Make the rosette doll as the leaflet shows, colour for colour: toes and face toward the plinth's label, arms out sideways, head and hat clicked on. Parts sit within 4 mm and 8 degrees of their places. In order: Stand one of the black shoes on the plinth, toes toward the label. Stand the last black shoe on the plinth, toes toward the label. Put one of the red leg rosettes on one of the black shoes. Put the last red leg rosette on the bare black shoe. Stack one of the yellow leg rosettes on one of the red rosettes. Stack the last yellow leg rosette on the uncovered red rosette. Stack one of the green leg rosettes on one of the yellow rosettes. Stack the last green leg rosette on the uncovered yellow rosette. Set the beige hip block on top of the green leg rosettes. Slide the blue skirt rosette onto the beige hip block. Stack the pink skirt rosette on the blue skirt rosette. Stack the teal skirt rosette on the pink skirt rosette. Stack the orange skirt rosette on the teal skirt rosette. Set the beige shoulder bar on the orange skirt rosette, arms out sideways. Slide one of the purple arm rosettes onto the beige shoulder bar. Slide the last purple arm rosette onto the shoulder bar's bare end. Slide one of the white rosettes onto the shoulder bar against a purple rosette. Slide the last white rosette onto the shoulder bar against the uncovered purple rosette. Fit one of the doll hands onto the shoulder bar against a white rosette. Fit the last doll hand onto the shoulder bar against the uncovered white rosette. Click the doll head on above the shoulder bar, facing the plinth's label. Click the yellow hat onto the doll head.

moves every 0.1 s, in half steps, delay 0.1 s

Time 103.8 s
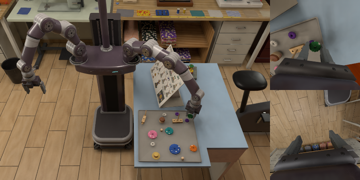C549 R344785494500600500600500501094e376679529 L605831484499600500589501455039e561731517

L553486599500496500500
L544484603502496500500
L532484608502496498500
L520482608500496498500
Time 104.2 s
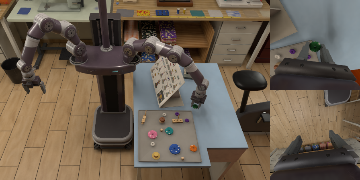C549 R344785494500600500600500501094e376679529 L615828505499600500591500457039e567727529

L506480611500496500500
L499478613502496500500
L496480611502496500500
L496482611
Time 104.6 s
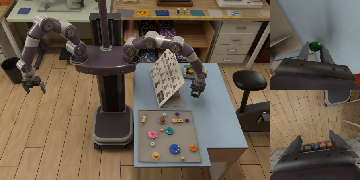C549 R344785494500600500600500501094e376679529 L616825528500600499592500460039e568719542

L499482613500496500500
L501482614
L505482613500496500500
L506484611502496502500
